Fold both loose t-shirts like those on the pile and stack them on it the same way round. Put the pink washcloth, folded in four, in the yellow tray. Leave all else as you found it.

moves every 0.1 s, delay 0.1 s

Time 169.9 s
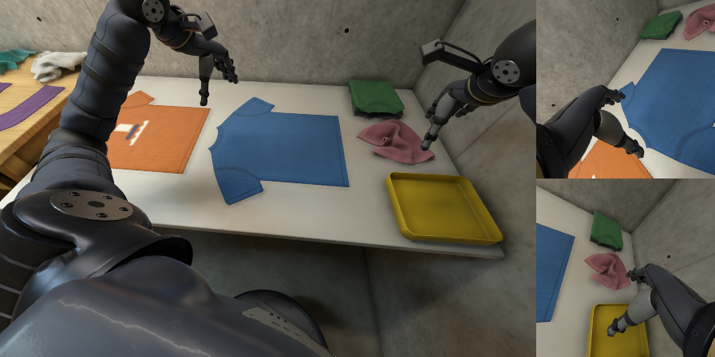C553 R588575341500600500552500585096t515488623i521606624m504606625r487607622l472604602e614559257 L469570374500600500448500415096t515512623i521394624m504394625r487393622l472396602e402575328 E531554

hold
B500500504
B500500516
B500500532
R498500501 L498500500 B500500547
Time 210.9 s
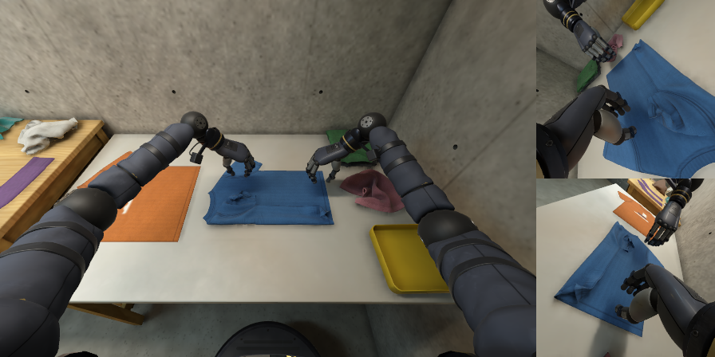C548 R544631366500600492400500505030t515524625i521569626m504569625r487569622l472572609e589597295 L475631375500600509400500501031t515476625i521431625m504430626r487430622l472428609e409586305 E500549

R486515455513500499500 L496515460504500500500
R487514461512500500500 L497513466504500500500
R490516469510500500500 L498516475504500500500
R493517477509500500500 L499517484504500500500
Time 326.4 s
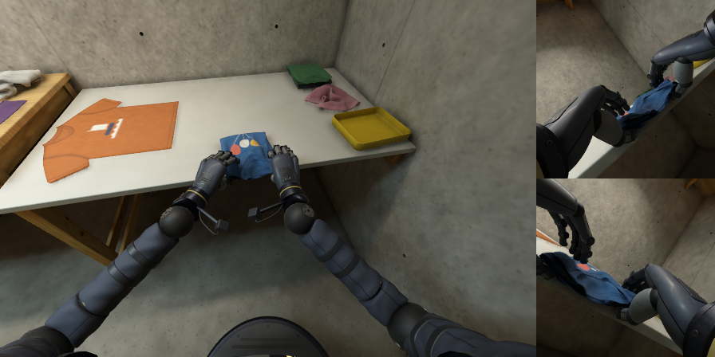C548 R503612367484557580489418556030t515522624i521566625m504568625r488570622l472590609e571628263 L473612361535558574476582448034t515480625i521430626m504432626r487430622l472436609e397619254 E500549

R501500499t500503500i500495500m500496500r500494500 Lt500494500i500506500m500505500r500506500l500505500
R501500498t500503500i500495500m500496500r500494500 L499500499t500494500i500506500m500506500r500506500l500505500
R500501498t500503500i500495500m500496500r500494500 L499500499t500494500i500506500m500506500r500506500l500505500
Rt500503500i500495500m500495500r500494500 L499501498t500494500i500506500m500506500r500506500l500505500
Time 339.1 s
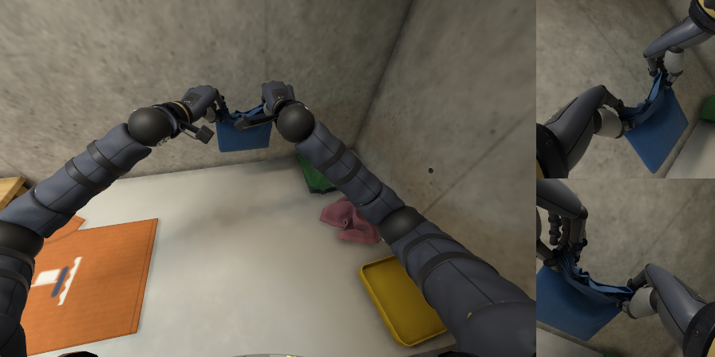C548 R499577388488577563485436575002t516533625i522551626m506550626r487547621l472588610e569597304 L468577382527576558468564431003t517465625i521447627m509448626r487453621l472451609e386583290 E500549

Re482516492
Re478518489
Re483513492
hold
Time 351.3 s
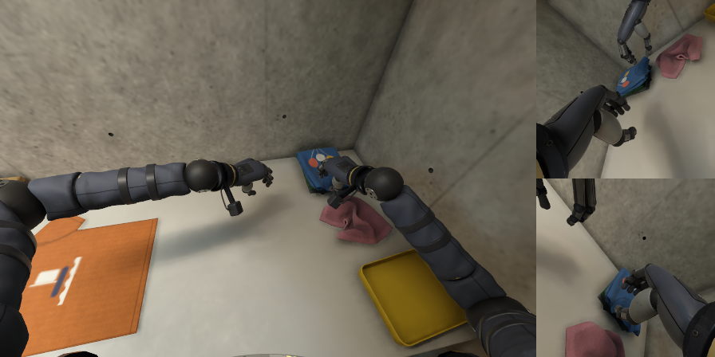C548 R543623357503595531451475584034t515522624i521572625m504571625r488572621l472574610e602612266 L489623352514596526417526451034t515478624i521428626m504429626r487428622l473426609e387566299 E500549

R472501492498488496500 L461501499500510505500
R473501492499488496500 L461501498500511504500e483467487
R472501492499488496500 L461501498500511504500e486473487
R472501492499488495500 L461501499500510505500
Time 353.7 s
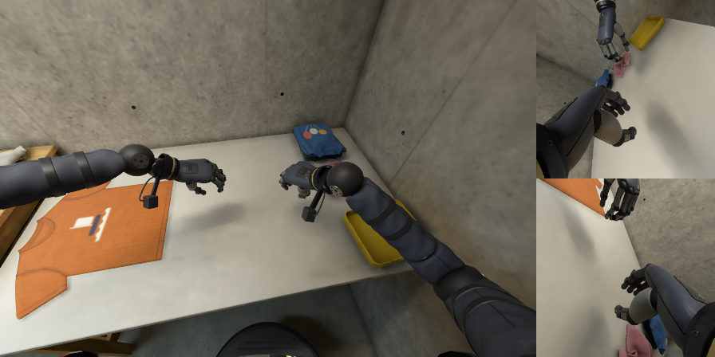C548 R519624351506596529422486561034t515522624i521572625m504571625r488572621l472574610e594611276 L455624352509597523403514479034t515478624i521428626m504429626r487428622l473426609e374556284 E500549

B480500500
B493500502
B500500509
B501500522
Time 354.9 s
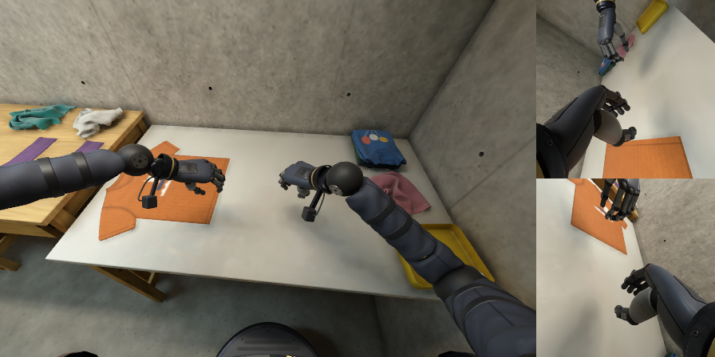C548 R518625350505596529422486561034t515522624i521572625m504571625r488572621l472574610e592611280 L455625351509597523403514479034t515478624i521428626m504429626r487428622l473426609e372556281 E500549

B500500569
B500500562
L501500500 B500500553
B500500542
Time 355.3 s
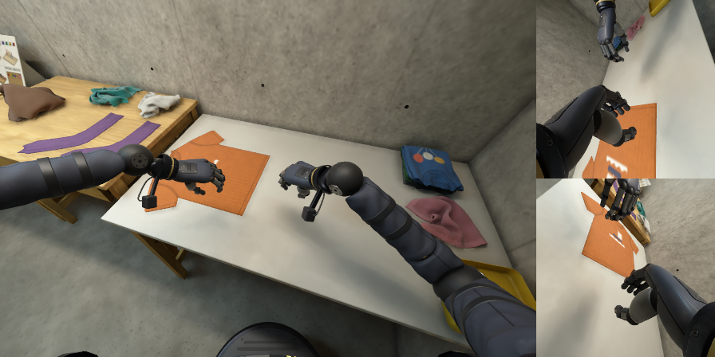C548 R518625350505596529422486561034t515522624i521572625m504571625r488572621l472574610e593611279 L455625351509597523403514479034t515478624i521428626m504429626r487428622l473426609e372556282 E500549

L501500500 B500500530
R502500500 B500500517
L502500501
R502500500
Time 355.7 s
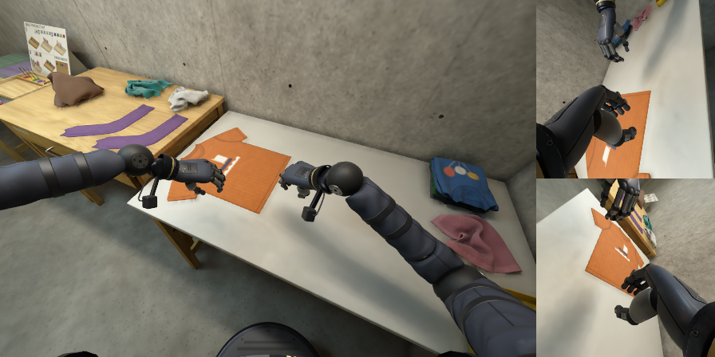C548 R519624350505596529422486561034t515522624i521572625m504571625r488572621l472574610e594611278 L455625352509597523403514479034t515478624i521428626m504429626r487428622l473426609e374556285 E500549

hold
hold
hold
R485506503500498499500t500501500i500499500m500499500r500499500l500499499 L481506507501501501500i500501500m500501500r500501500l500501500
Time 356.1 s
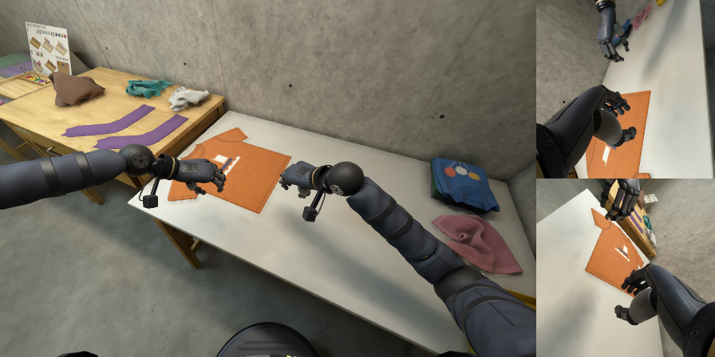C548 R519624350505596529422486561034t515522624i521572625m504571625r488572621l472574610e594611278 L455625352509597523403514479034t515478624i521428626m504429626r487428622l473426609e374556285 E500549

R470513505501496497500t500505499i500498500 L463513514503502502500t500496499i500503499m500502499
R464516507501495497500t500501500i500499500 L456517517503502502500t500501500i500501500m500501500
R465516506501496497500t500507499i500497500m500498500 L458517516503502503500t500500501
R470516505501496497500t500498500i500501500m500501500 L463516514503502503500
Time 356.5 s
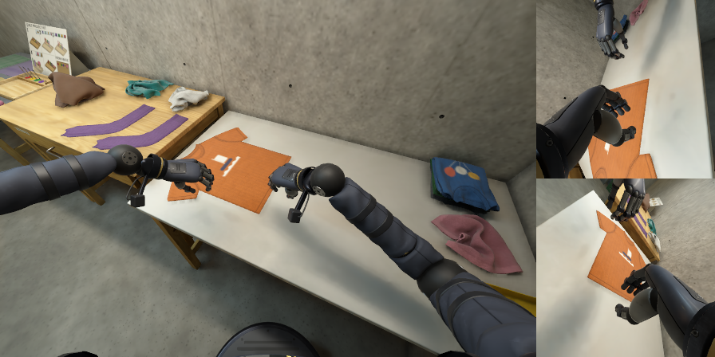C548 R507630353507595530418488556031t515525624i521570625m504570625r488571621l472573609e584613283 L441630358507596526402512482032t515477624i521430625m504430625r487429622l473427609e372561281 E500549

R474516505501496498500t500498501i500500501m500500501 L467515513502502503500t500499500e501507500
R476516504501496498500i500501500 L469516512502502503500e502506502
R477516503500497498500 L472517511503502502500e502508501
R480516503500497498500 L476517509502502502500
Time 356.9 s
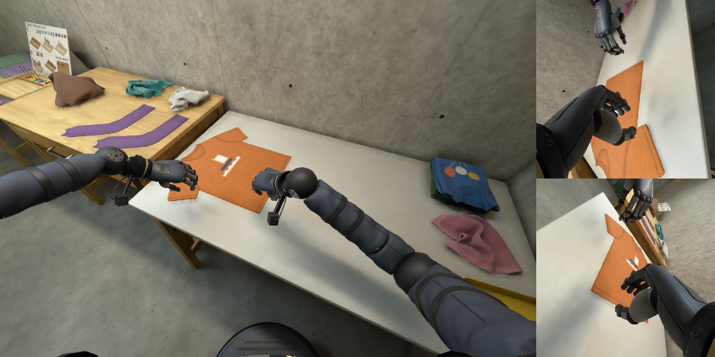C548 R495637355509595531415491551032t515524624i521570625m504570626r488571621l472573609e574615286 L426637364504596529401509486032t515476624i521429626m504430625r487429622l473427609e372564281 E500549

R484517503501497498500 L479517507502502502500
R487517502501498498500 L483517507502502502500
R489517501500498498500 L485517506502502502500
R490517502 L487517505502501502500
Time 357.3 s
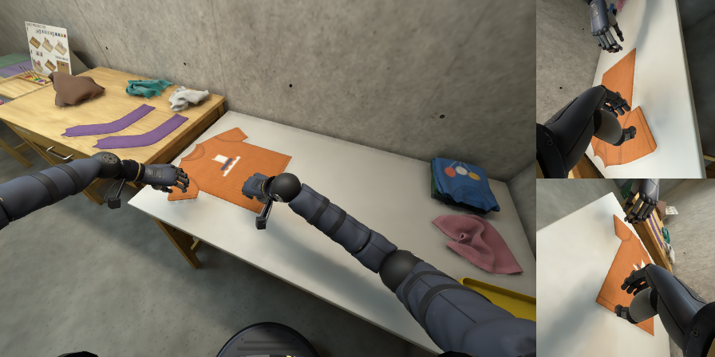C548 R489644356511594532413494548032t515523625i521570625m504570626r488571621l472573609e569615287 L417644367503595532401507489032t515476624i521429626m504430625r487429622l473427609e374569283 E500549

R491518502500499499500 L488518504501501502500
R493518500500499498500 L491518503501501502500
R495517500500499498500 L494517502501501502500
R497511500 L497511501
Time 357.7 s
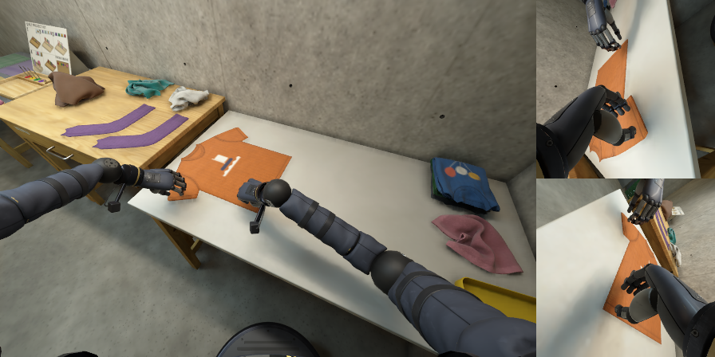C548 R485652357513594532412497547032t515523625i521570625m504570626r488571621l472573609e565616286 L412652369501594534400504491032t515476624i521429626m504430625r487429622l473427609e377573284 E500549

L499503501
hold
hold
hold
hold
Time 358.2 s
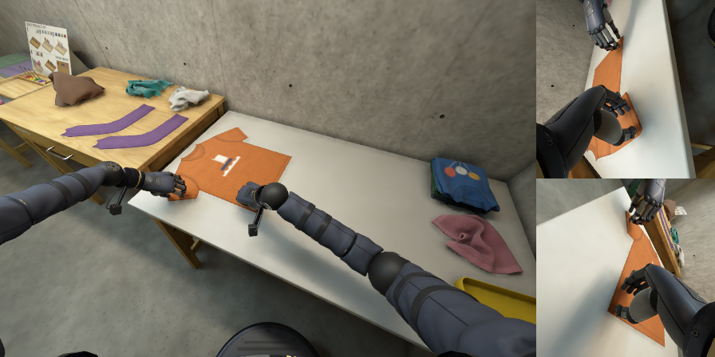C548 R485654357513594532411497546032t515523625i521570625m504570626r488571621l472573609e565617286 L412654369501594534400504491032t515476624i521429626m504430625r487429622l473427609e377574284 E500549

R500503500 L500503501
R500505500 L501505502501498500500
R500507500 L501507502
R500506500 L501506502500498500500
R500504499 L501504501
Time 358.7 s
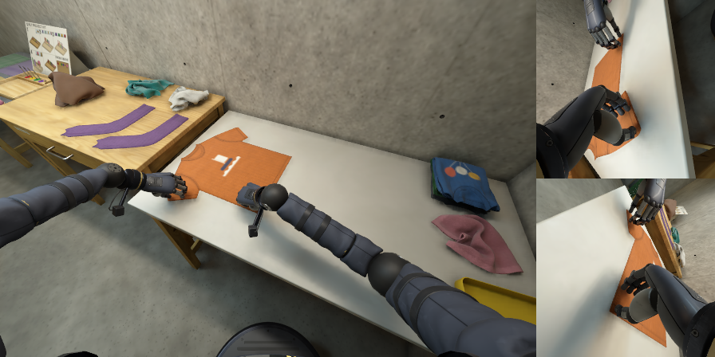C548 R485656357513594532411497546032t515523625i521570625m504570626r488571621l472573609e565617286 L412656370500594535401504489032t515476624i521430625m504430625r487429622l473427609e378575285 E500549

hold
hold
hold
Rt501506500i500496501m500494500r500495500l500495500 Lt500496500i500505500m500505500r500506500l500505500
hold
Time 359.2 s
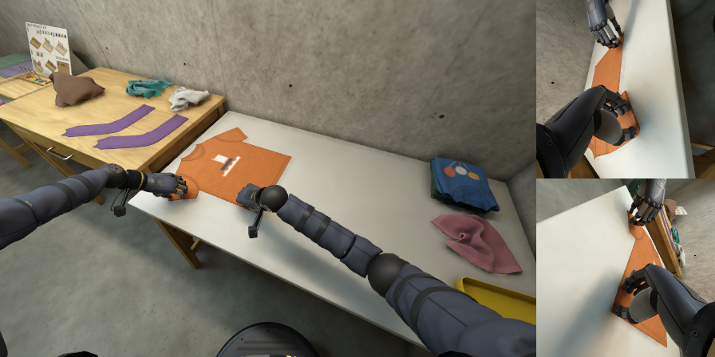C548 R484656357513594532411496546030t514524625i521570625m504569626r488570621l472572609e564617286 L412656370500594535401504488030t515476624i521431625m504431626r487430622l473428609e378576285 E500549

Rt501506500i500495500m500494499r500495500l500495500 Lt500496500i500505500m500506500r500506500l500505500
Rt501505500i500492500m500494500r500495500l500495500 Lt500496500i500505500m500506500r500506500l500505500
Rt500505500m500494500r500495500 Li500505500m500506500r500506500l500505500
Rt500505500i501493500m500495500r500495500l500495500 Lt500496500i500506500m500506500r500506500l500505500
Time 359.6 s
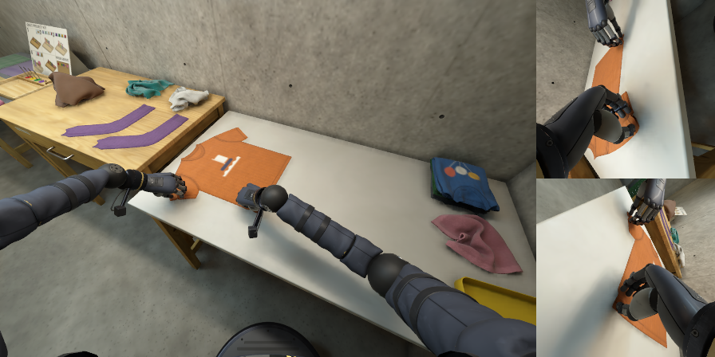C548 R484656357512594532411496546016t515531625i520564626m504561626r488563621l472565609e564617286 L412656371500594535401504488018t515471624i521436626m504439626r487439622l472435609e378576285 E500549

Rt500505500i501491499m500494500r500495500l500496500 Lt500496500i500506500m500506500r500506500l500505500
Rt500505500i501491499m500494500r500495500l500496500 Lt500496500i500506499m500506499r500506500l500505500
R502504500t500505500i500491499m500494500r500495500l500496500 Lt500496500i501507499m500506499r500506500l500505500
Rt500506499i500492499m500494499r500495500l500496500 Lt500496500i501507500m500506500r500506500l500505500
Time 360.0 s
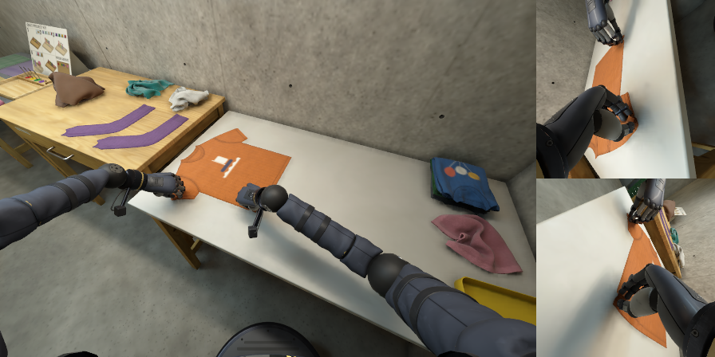C548 R484656357512594532411496546003t515537625i521557626m504554626r488557622l472560609e564617286 L412656371500594535401504488007t515466624i521442625m504446625r487446622l472441609e378576285 E500549

Rt500506500i500492499m500494500r500495500l500496500 Lt500496500r500506500l500505500
Rt500506500i500492499m500494500r500495500l500496500 Lt500495500i500506500m500505500r500505499l500505500
Rt500507500i500498499r500495500l501496500 Lt500495500i500508498m500505499l500505500
Rt500506499i499496499m500498499r500495500l501494500 Lt500494500l500505500
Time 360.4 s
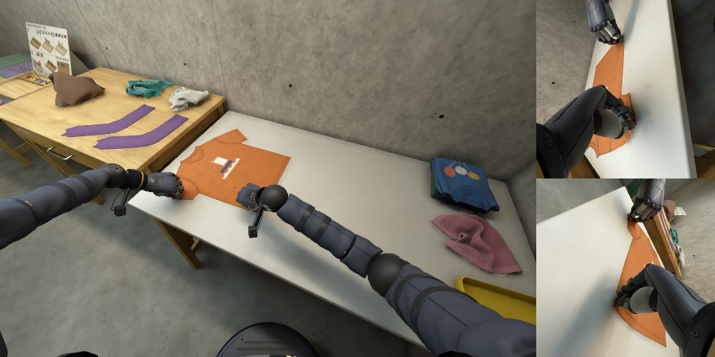C548 R484656357512594532411496546000t514539626i522553626m504549627r487551622l472555609e564617286 L412656371500594535401504488000t515463625i521447626m504450626r487453621l472447609e378576285 E500549

Rt502519493i498488496m501494497l500494500 Lt500493500i500504499
Rt504534485i498479491m501489494 Lt501490497i499505498m501503498
Rt506543477i497474487m502486492l500498500 Lt503476490i498513495m501508496
Lt505463481i497521490m501511494
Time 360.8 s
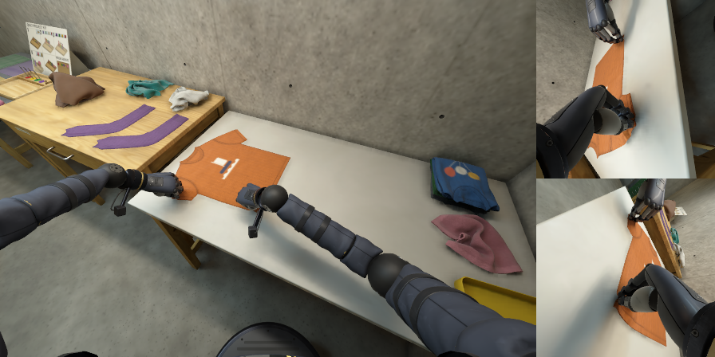C548 R484656357513594532411496546000t514542625i521553626m503545625r487547622l472549609e564617286 L412656371500594535401504488000t514462625i521448626m504452626r487453621l472451609e378576285 E500549

Rm502492495 Lt506459478i497524489m501512494
Rm502492495
Rt505531482 Lt505461478
Ri496478489 Lm498512493
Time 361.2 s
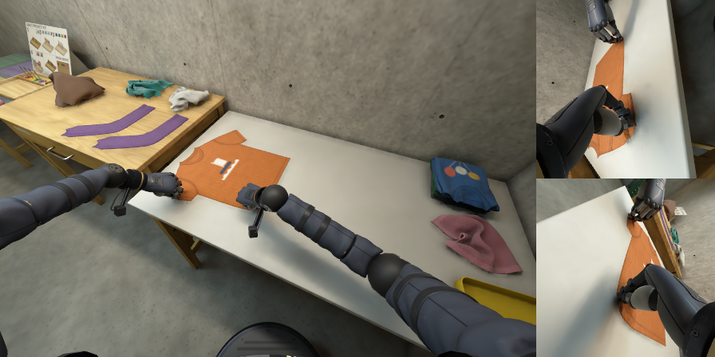C548 R484656357513594532411496546000t515552622i523549625m504546625r487547622l472549609e564617286 L412656371500594535401504488000t515461625i522449626m507452626r487453621l472451609e378575285 E500549

hold
hold
hold
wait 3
R501503501499500500500 L503493509498501500500e506494511
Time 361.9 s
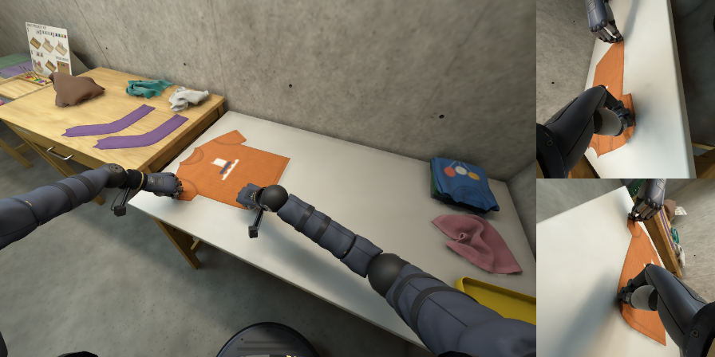C548 R484656357513594532411496546000t514552622i522549625m504546625r487547622l472549609e564617286 L412656371500594535401504488000t514460625i522449626m505452626r487453621l472451609e378575285 E500549

R501502501498501501500 L507482518497503499500
R501500501498501502500 L510474523497503498500
R501498501498501502500 L511474520497503498500
R501495501498501501500 L510472519497503498500
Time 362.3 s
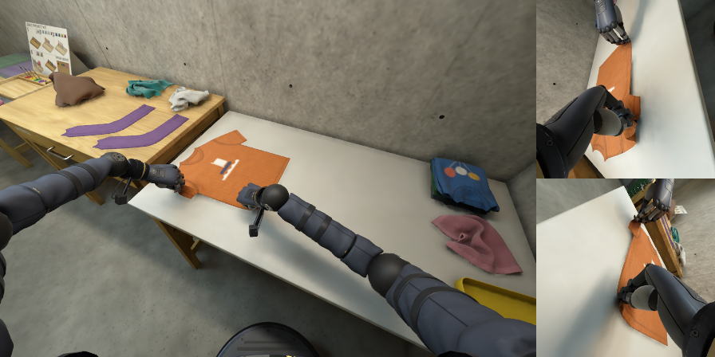C548 R485656357511595530412495547000t514552622i522550625m504546625r487547622l472549609e565617285 L416648377503595531401506492000t514460625i522449626m505452626r487453621l472451609e383572293 E500549

R501492501498501501500 L508472517497503498500
R500491501498501502500 L507472514498502498500
R501491502 L507471512498501499500
R502490502499501501500 L507470510498501499500e507484511
